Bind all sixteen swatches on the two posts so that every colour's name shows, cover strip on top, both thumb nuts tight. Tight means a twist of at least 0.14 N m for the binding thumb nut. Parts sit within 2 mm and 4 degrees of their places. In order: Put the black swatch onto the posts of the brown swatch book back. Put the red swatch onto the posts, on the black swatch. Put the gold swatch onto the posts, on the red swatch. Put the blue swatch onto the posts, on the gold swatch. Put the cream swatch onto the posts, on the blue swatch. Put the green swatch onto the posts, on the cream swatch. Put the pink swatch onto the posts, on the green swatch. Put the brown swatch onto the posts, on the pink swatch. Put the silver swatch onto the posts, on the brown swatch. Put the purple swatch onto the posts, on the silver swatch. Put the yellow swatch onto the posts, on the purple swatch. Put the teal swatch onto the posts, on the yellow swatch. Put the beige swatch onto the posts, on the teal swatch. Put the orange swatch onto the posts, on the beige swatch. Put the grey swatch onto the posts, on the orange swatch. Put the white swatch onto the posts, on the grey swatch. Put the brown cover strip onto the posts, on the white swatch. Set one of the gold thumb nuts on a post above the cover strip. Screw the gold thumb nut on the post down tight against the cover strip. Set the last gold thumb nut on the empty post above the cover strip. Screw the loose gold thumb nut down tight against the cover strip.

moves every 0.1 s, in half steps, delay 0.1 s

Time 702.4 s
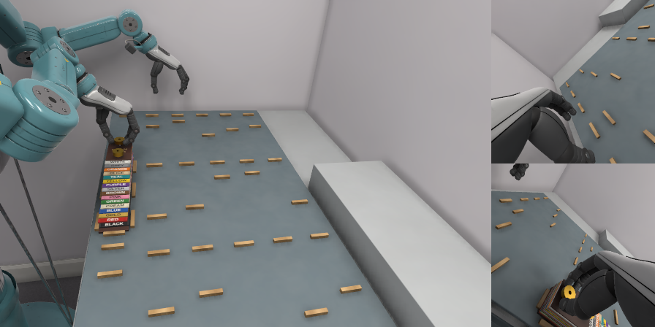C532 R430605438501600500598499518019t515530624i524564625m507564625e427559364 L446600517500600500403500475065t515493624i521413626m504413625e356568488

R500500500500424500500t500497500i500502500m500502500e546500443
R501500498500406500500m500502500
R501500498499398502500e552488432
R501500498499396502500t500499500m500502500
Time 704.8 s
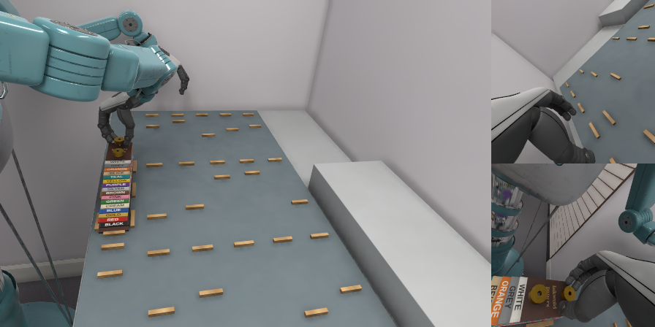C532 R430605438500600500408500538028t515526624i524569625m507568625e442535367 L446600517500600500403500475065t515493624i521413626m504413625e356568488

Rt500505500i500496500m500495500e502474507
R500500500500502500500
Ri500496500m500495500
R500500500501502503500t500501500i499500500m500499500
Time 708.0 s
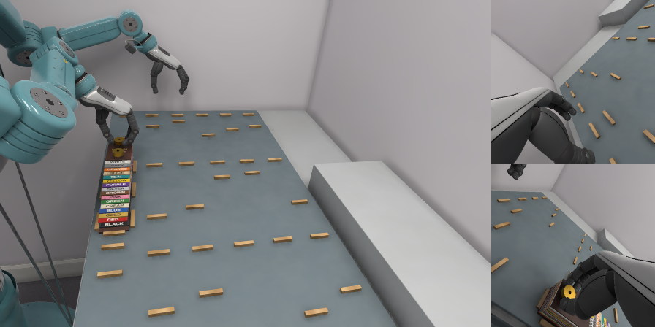C532 R430605438501600500599499516018t515531624i524564625m506563625e426560364 L446600517500600500403500475065t515493624i521413626m504413625e356567488

R500500500497442501500t500498500i500502500m500502500
R501500498497418501500t500498500i500503500m500503500e546502438
R501500498500402500500t500497500m500503500
R501502498502396501500m500503500
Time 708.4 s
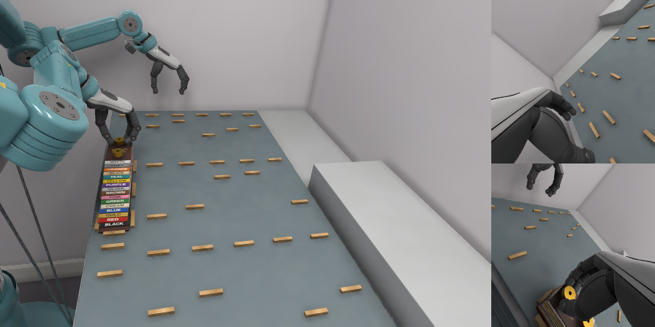C532 R430605439501600499584500555023t514528624i524567625m506566626e434559356 L446600517500600500403500475065t515493624i521413626m504413625e356567488

R501502498499396502500e550474444
R503500499499396502500t501499500
R503500499499398502500
R504500500499408502500
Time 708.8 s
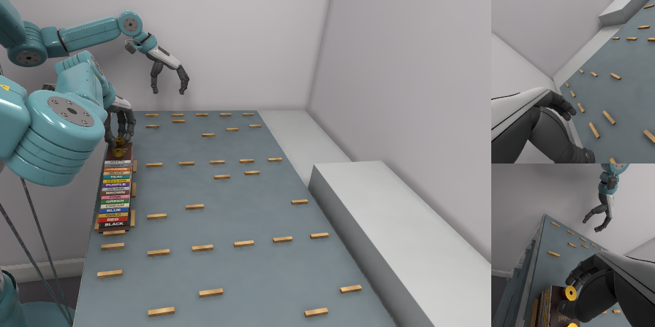C532 R430605438501600500522500598027t515526624i524568625m506569626e445553345 L446600517500600500403500475065t515493624i521413626m504413625e356567488

R504500501499416502500t500499500m501500500
R504500501499420502500
R502500501499420502500
R501498503499418502500
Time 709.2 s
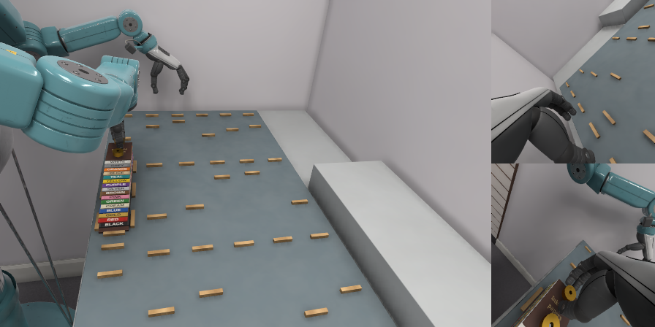C532 R430606438501600499459501591028t515525624i524568625m507569626e450543348 L446600517500600500403500475065t515493624i521413626m504413625e356567488

R499500502499408502500
R499500502501406503500
R497498501502438501500
hold
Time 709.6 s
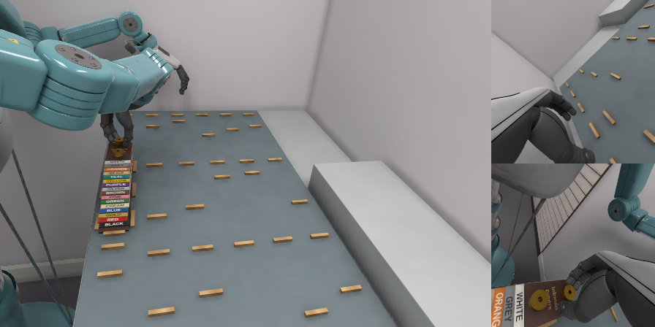C532 R431605439499600500412499548028t515525624i524568625m507569626e442542362 L446600517500600500403500475065t515493624i521413626m504413625e356567488

hold
R501502498498500499500
hold
hold
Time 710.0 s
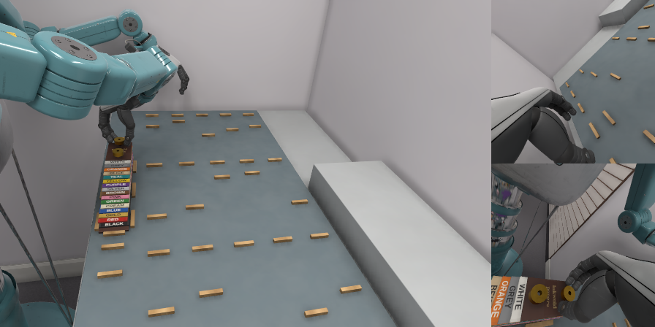C532 R430605438500600500408500538028t515525624i524568625m507569626e440541365 L446600517500600500403500475065t515493624i521413626m504413625e356567488

hold
Re506486500
Re511472504
Re512466507
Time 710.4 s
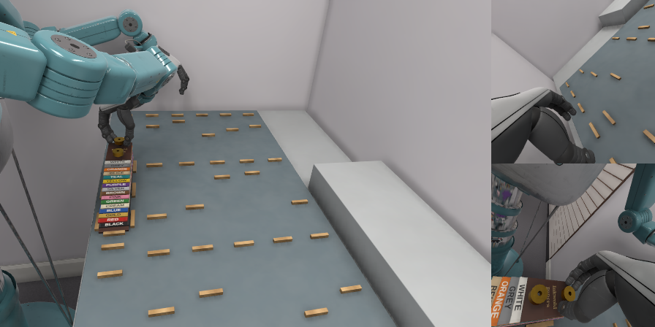C532 R430605438500600500408500538028t515525624i524568625m507569626e440540366 L446600517500600500403500475065t515493624i521413626m504413625e356567488

Re510468508
Re507468509
Rt500501500i500499500m500498500e503468510
Rt500505500i500495500m500494500
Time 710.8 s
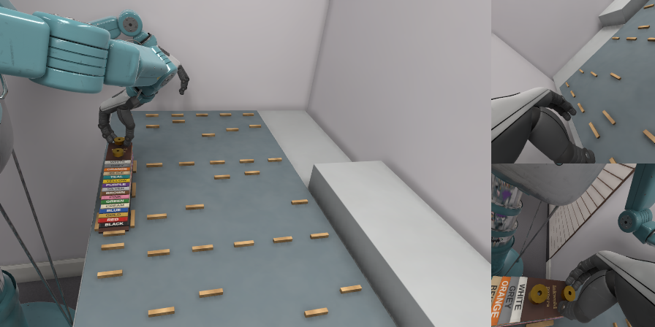C532 R430605438500600500408500538028t515525624i524568625m507569626e442533367 L446600517500600500403500475065t515493624i521413626m504413625e356568488

hold
R500500500500502500500t500504500i500496500
R500500500500504500500m500498499
R500500500500508500500t501506498i500498499m499496498e508508486
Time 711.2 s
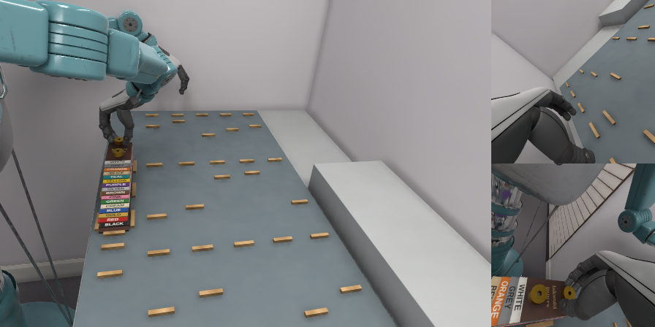C532 R430605439500600500408500539020t515529624i524564626m507564626e443531368 L446600517500600500403500475065t515493624i521413626m504413625e356567488

R501500498500516500500e513514477
R501502498500534500500t501508498i499496499m500495499e525514458
R500500500500554500500e533514442
R500500500500568500500t501508499i499495499e534516436
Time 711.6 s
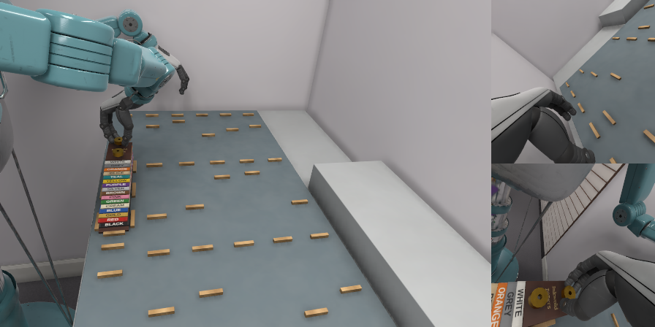C532 R430605438500600500414500551018t515530624i524563625m506563625e446533363 L446600517500600500403500475065t515493624i521413626m504413625e356567488

R501500498500574500500t501509498m500495498e529514438
R499500497502574501500e520516450
R498500499502574501500t501507498i499496499m499496498e508528454
R498500499500572500500t502505499i500497499e499538465
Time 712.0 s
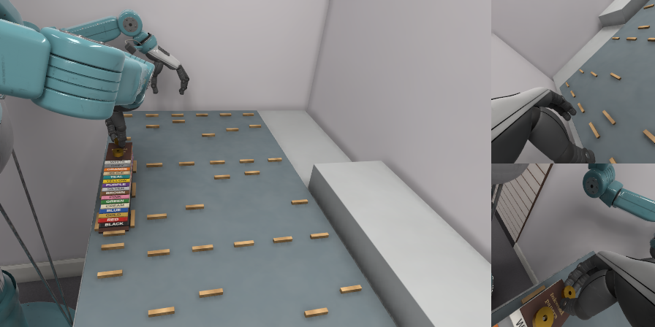C532 R430605438500600500451500587017t514531624i524563625m507562625e452536351 L446600517500600500403500475065t515493624i521413626m504413625e356568488

R498502499500576500500m500497499
R498502499500584500500
R498500499501594498500i499497499
R497500501501600498500
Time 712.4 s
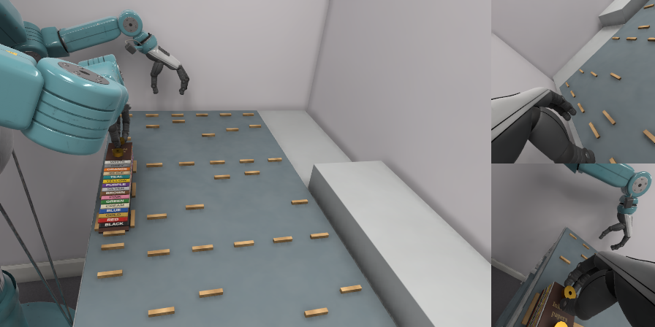C532 R430605438500600500506500600017t514530624i524563625m506563625e450545345 L446601517500600500403500475065t515493624i521413626m504413625e356568488

R499500502501602498500
R499500502501602498500e438542553
R497500501501602498500
R497500501498602499500
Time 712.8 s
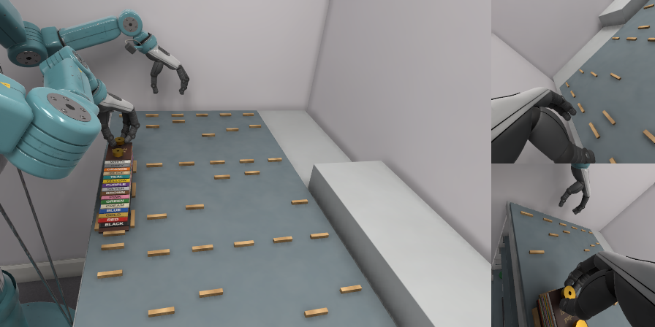C532 R430605438500600500572500570018t514530624i524563625m507563625e439556352 L446600517500600500403500475065t515493624i521413626m504413625e356568488

R497500501498592499500e434504571
R497500501499556497500
hold
hold
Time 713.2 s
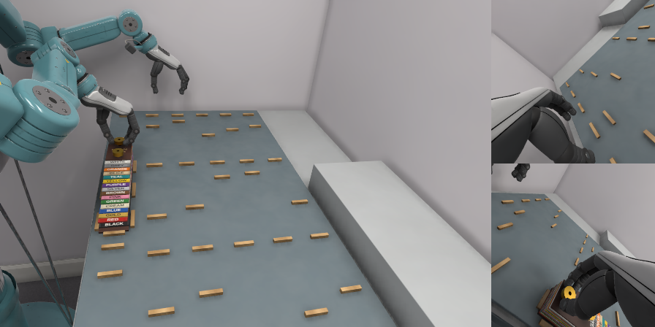C532 R430605439501600501599499516018t514530624i524563625m507563626e427559364 L446600517500600500403500475065t515493624i521413626m504413625e356567488

Rt503505499
hold
Ri499498500
R498500499499498502500t501502500i500499500m500499500
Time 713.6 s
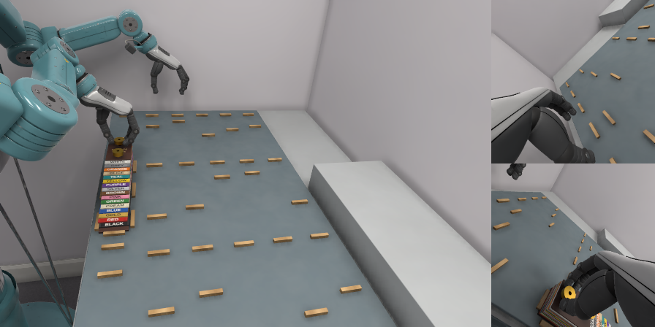C532 R430605439501600500599499515018t514530624i524563625m507563626e426559364 L446600517500600500403500475065t515493624i521413626m504413625e356567488

R498500499499494502500t499500500i500499500m500501500
R499500502500478500500t500499500i500500499
R500500500500456500500t500498500i500501500m500501500
R500500500500430500500t500497500i500502500m500502500e542504448
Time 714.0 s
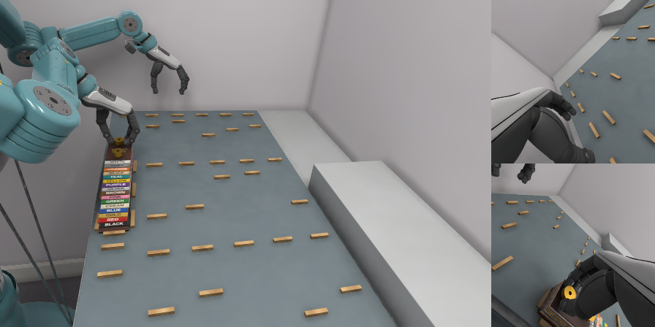C532 R430605439501600500596499527020t514529624i524564625m506565626e428559363 L446600517500600500403500475065t515493624i521413626m504413625e356567488

R500500500500410500500t500496500i500504500m500503500
R501500498500400500500i500503500e557488432
R501500496500396500500m500503500e551482436
R503500499500394500500i500501500
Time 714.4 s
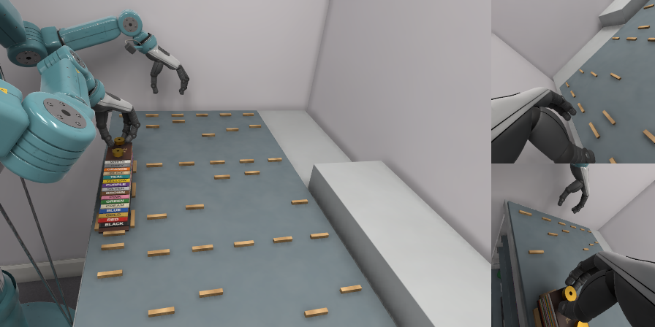C532 R430605438501600500559500581027t514525624i524567625m506568626e438558351 L446600517500600500403500475065t515493624i521413626m504413625e356567488

R503500499499394502500t501500500m500501499
R503500499499402502500i500501500
R504500500499412502500
R504500501499420502500
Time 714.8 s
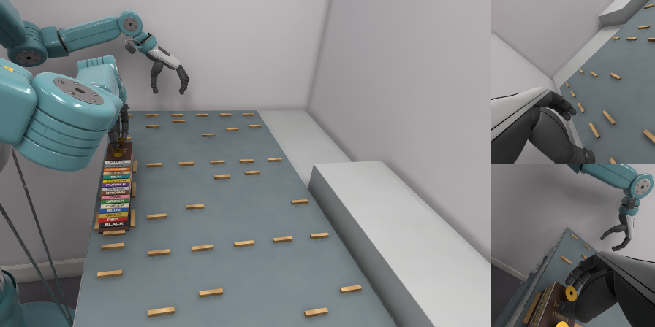C532 R430606438501600500488500599029t515525624i524568625m506569625e448548344 L446600517500600500403500475065t515493624i521413626m504413625e356567488

R503498503499422502500
R504498501499420502500
R502500501499414502500
R499500502500404500500
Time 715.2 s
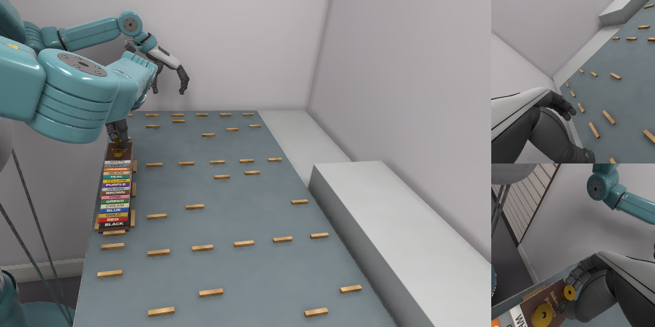C532 R431605438500600499435501576029t515525624i524568625m506569625e448542351 L446600517500600500403500475065t515493624i521413626m504413625e356567488

R497498503502416501500
R497498501501454503500
hold
hold
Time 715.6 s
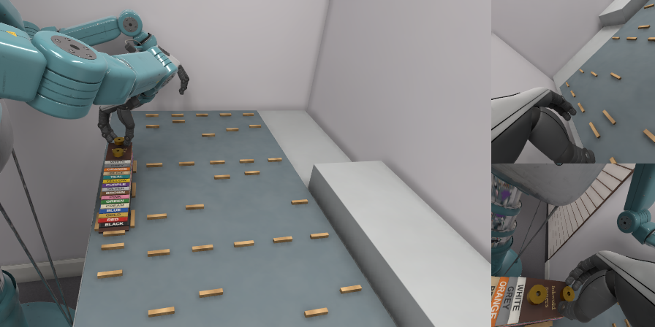C532 R430605439499600501408499538029t515525624i524568625m506569625e440541366 L446600517500600500403500475065t515493624i521413626m504413625e356567488

hold
Re504492500
Re510480502
R500500500e511470504
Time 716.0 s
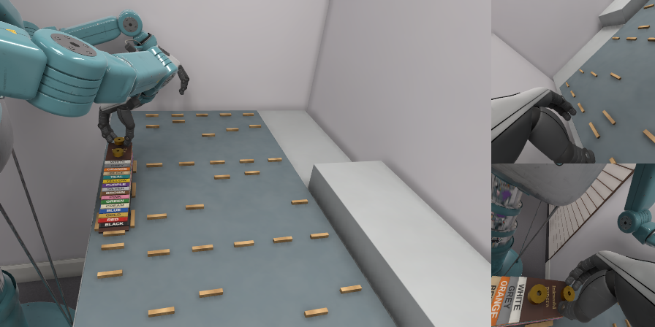C532 R430605439499600500408499538029t515525624i524568625m506569625e440541366 L446601517500600500403500475065t515493624i521413626m504413625e356567488

Re510466508
Re507466509
Re505468510
Rt500504500i500497500m500497500e503472510
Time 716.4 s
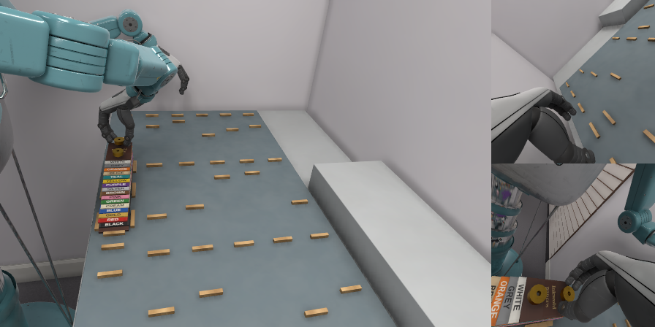C532 R430605439499600500408499538029t515525624i524568625m506569625e442534367 L446600517500600500403500475065t515493624i521413626m504413625e356568488

Rt500505500i500495500m500496500
R500500500500502500500t500505500m500496500
Rt500501500i499500500m500501500e502506494
R498500499500504500500t501504499i500500499m500499500
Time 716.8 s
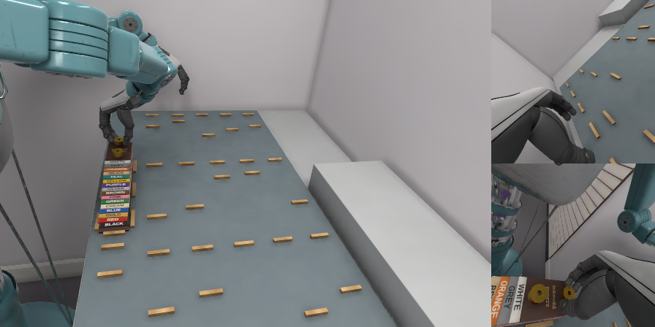C532 R430605439500600500408500539021t515529625i524564625m506565625e443530369 L446600517500600500403500475065t515493624i521413626m504413625e356568488

R498500499500512500500t501507498i500498499m500498499e510510485
R500500500500522500500t501506498m500498499e517512472
R498502499500542500500t501506498e527514453
R498500499500560500500m500499500e535514439
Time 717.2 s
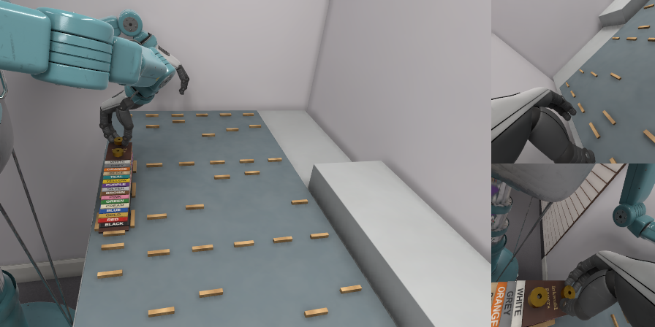C532 R430605439500600500414500550019t515530624i524564625m506564624e445532365 L446600517500600500403500475065t515493624i521413626m504413625e356567488

R498500499500570500500t502507499i499498500e531514437
R498500499500572500500t502507498i499497499m500498499e525512443
R498500499500572500500t502508498e516516453
R498500499502572501500t502509498i499495499m500497499e507528460
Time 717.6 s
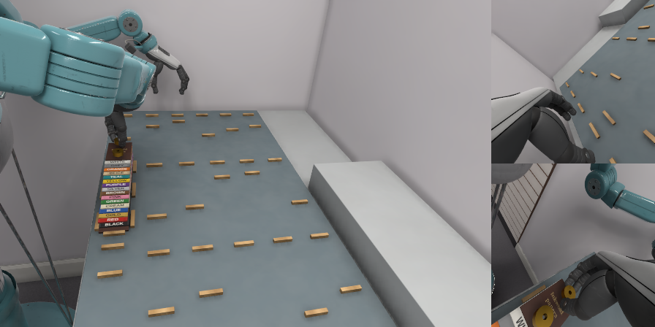C532 R430606438500600499449501586018t514531624i524564625m506564624e451535353 L446600517500600500403500475065t515493624i521413626m504413625e356567488

R498500499502572501500t503508498e500534468
R497500501500578500500
R497500501501588498500m500496499
R499500502501596498500
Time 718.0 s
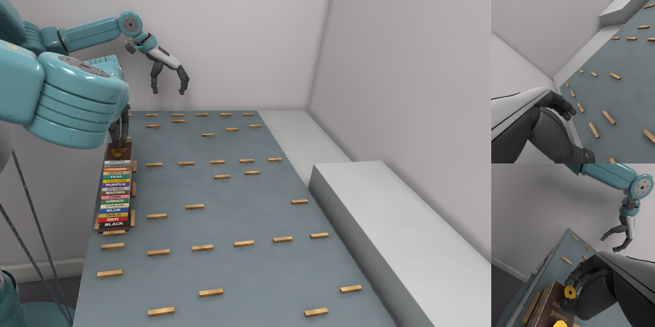C532 R430606438500600500502500600017t514531624i523563625m506564624e451542346 L446600517500600500403500475065t515493624i521413626m504413625e356568488

R499500502501600498500
R499500502501602498500
R499500502501604498500e437540557
R499500502501602498500
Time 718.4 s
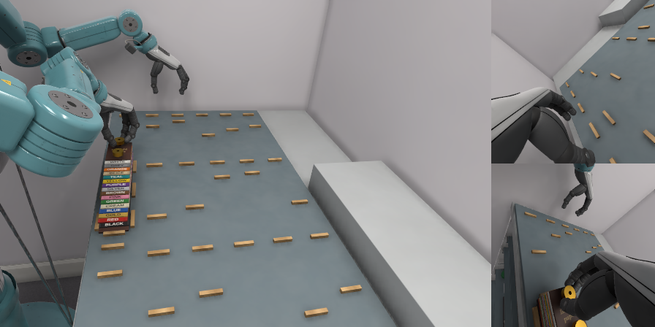C532 R430606438500600501569500573017t514531624i523563625m507563624e442554350 L446600517500600500403500475065t515493624i521413626m504413625e356568488

R499498502498602499500
R498498499498584499500e440502565
R498498499499544497500
hold
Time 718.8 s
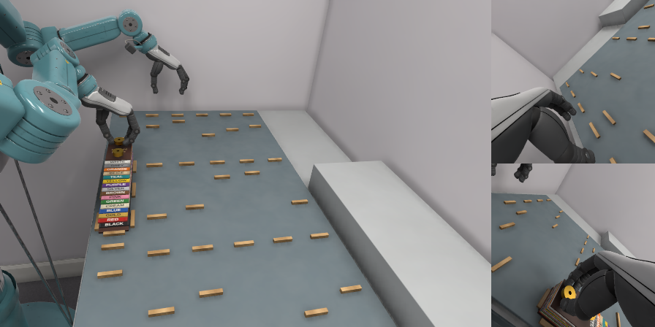C532 R430605439501600501599499517017t514531624i523563625m507563625e428559363 L446600517500600500403500475065t515493624i521413626m504413625e356567488

R498500499498502499500
Rt504506499i500497499m500499499
hold
R500498500498498499500t502503500i500498500m500499500
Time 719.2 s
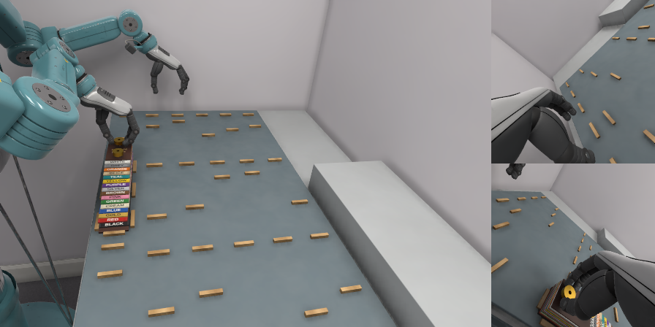C532 R430606438501600500599499514018t515531624i524564625m507564624e427558365 L446600517500600500403500475065t515493624i521413626m504413625e356567488

R499498502500494500500t499500500i499499500m500499500
R499500502500480500500t499499500i499500500m500501500
R500500500499460502500t499498500i500501500
R500500500499436502500t500498500i500502500m500502500e539506451
